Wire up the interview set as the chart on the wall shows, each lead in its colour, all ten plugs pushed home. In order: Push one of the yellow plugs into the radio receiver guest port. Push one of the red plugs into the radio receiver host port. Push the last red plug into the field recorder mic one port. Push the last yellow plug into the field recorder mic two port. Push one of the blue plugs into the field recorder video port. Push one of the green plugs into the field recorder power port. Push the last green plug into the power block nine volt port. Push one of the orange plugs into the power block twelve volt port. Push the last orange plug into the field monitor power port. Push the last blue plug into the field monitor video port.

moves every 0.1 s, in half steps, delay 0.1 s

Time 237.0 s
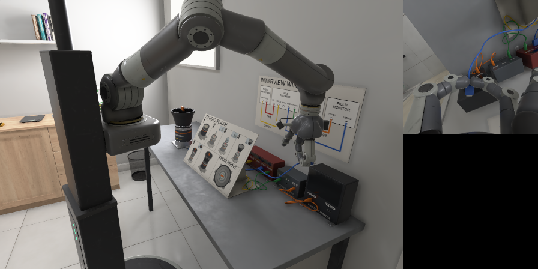C520 R593594424502600505500495600000t500485658i530626656m500508660r470627655e505488391

R517592445500460497500
R519596458500464497500
R526600475498470496500
R531602490500476494500
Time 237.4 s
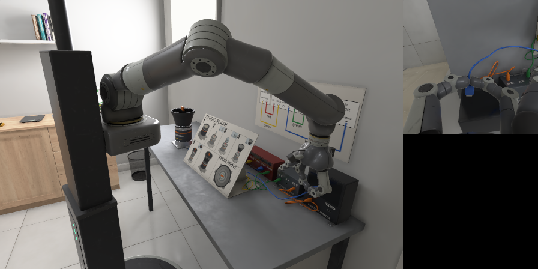C520 R597615412502600506471495596000t500485658i530626656m500508660r470627655e510505387

R539590505500482494500e535584512
R543572515498488496500e537578525
R542550519e533554535
R535530518
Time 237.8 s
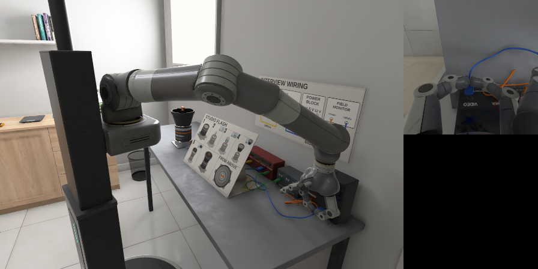C520 R605634413503600506459496591000t500485658i530626656m500508660r470627655e517521393

R519512512500500497500
hold
hold
hold
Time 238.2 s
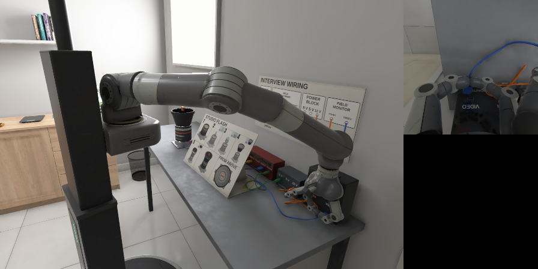C520 R609636415504600506459496591000t500486658i530626656m500506659r470627655e519523395

R503500503501496499500
R503498503501492496500
R503498503503492494500
R502498504503492494500
